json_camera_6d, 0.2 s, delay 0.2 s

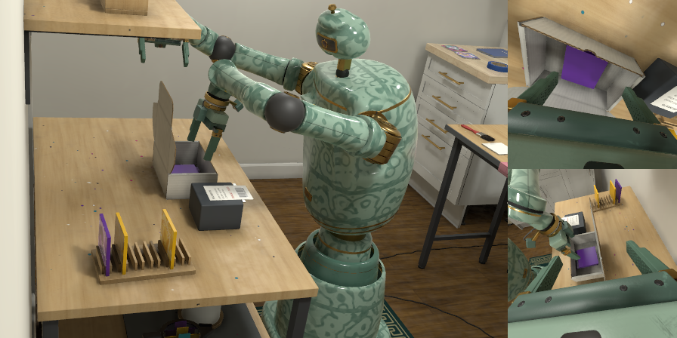R -249 -306 1776, 13 88 -46, -94 -4 -34, 110. L -149 -63 1755, -35 88 33, 44 47 -76, 110. Base. Camera 828, 13 -89 -43
{"right": {"position": [-0.249, -0.306, 1.776], "rotation": [0.319, -0.472, -0.822, -0.939, -0.039, -0.342], "gripper": 0.110}, "left": {"position": [-0.149, -0.063, 1.755], "rotation": [0.824, 0.119, 0.553, 0.445, 0.468, -0.764], "gripper": 0.110}, "base": [0.000, 0.000, 0.000]}

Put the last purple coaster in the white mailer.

{"right": {"position": [-0.249, -0.306, 1.775], "rotation": [0.320, -0.471, -0.822, -0.939, -0.039, -0.343], "gripper": 0.110}, "left": {"position": [-0.119, -0.062, 1.661], "rotation": [0.392, -0.101, 0.915, 0.807, 0.515, -0.289], "gripper": 0.110}, "base": [0.000, 0.000, 0.000]}
